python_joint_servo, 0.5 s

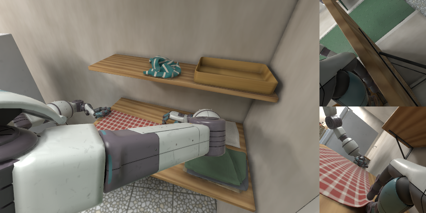R joints 87 40 -103 47 -3 71 62, 783 -251 807, 4 58 -81, 7 81 58, 6, tips 21 45 153, 30 72 155, 6 71 154. L joints 57 29 -35 43 137 -92 157, 782 214 815, 60 -80 9, 80 60 2, 8, tips 21 -45 153, 30 -74 155, 6 -72 154. Torso joints 501. Base. Camera 24 -452 1504, 78 26 -57, 33 -94 2
right.servo_j([1.524, 0.690, -1.799, 0.817, -0.048, 1.234, 1.079])
right.gripper.move(0.006)
right.move_thumb(0.021, 0.045, 0.153)
right.move_index(0.030, 0.072, 0.155)
right.move_middle(0.006, 0.071, 0.154)
left.servo_j([0.998, 0.509, -0.606, 0.747, 2.398, -1.613, 2.746])
left.gripper.move(0.008)
left.move_thumb(0.021, -0.045, 0.153)
left.move_index(0.030, -0.074, 0.155)
left.move_middle(0.006, -0.072, 0.154)
torso.move(0.501)
base.move(0.000, 0.000, 0.000)

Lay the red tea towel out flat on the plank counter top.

right.servo_j([1.522, 0.685, -1.799, 0.802, -0.048, 1.243, 1.078])
right.gripper.move(0.020)
right.move_thumb(0.022, 0.035, 0.154)
right.move_index(0.030, 0.077, 0.155)
right.move_middle(0.006, 0.077, 0.155)
left.servo_j([1.009, 0.501, -0.608, 0.725, 2.394, -1.621, 2.741])
left.gripper.move(0.017)
left.move_thumb(0.021, -0.038, 0.153)
left.move_index(0.030, -0.078, 0.154)
left.move_middle(0.006, -0.078, 0.154)
